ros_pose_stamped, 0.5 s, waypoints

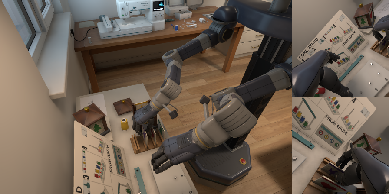R 652 7 98, 5 -1 -100, 99 -13 5, 16, tips 15 31 125, 24 62 125, 6 62 125, -10 41 66, -22 39 59. L 652 242 231, 0 0 -100, -92 40 0, 96, tips 15 12 123, 21 -106 124, 4 -106 125, -12 -107 122, -28 -104 102. Camera 834 446 728, -31 -68 -67, -90 43 -2
right_pose: {position: {x: 0.6519, y: 0.0069, z: 0.0979}, orientation: {x: 0.750, y: 0.661, z: 0.017, w: 0.021}}
right_gripper: {position: 0.0163}
right_thumb: {thumb_x: 0.0148, thumb_y: 0.0308, thumb_z: 0.1246}
right_index: {index_x: 0.0239, index_y: 0.0623, index_z: 0.1252}
right_middle: {middle_x: 0.0063, middle_y: 0.0619, middle_z: 0.1251}
right_ring: {ring_x: -0.0103, ring_y: 0.0406, ring_z: 0.0657}
right_little: {little_x: -0.0215, little_y: 0.0385, little_z: 0.0591}
left_pose: {position: {x: 0.6521, y: 0.2416, z: 0.2308}, orientation: {x: -0.548, y: 0.836, z: 0.000, w: 0.000}}
left_gripper: {position: 0.0960}
left_thumb: {thumb_x: 0.0151, thumb_y: 0.0120, thumb_z: 0.1231}
left_index: {index_x: 0.0211, index_y: -0.1057, index_z: 0.1242}
left_middle: {middle_x: 0.0040, middle_y: -0.1062, middle_z: 0.1253}
left_ring: {ring_x: -0.0125, ring_y: -0.1069, ring_z: 0.1215}
left_little: {little_x: -0.0281, little_y: -0.1044, little_z: 0.1022}

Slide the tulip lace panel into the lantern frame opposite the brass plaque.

right_pose: {position: {x: 0.6516, y: 0.0072, z: 0.0942}, orientation: {x: 0.750, y: 0.661, z: 0.016, w: 0.020}}
right_gripper: {position: 0.0059}
right_thumb: {thumb_x: 0.0148, thumb_y: 0.0363, thumb_z: 0.1246}
right_index: {index_x: 0.0239, index_y: 0.0583, index_z: 0.1252}
right_middle: {middle_x: 0.0063, middle_y: 0.0574, middle_z: 0.1251}
right_ring: {ring_x: -0.0104, ring_y: 0.0407, ring_z: 0.0649}
right_little: {little_x: -0.0213, little_y: 0.0382, little_z: 0.0587}
left_pose: {position: {x: 0.6519, y: 0.2419, z: 0.2307}, orientation: {x: -0.548, y: 0.836, z: 0.000, w: 0.001}}
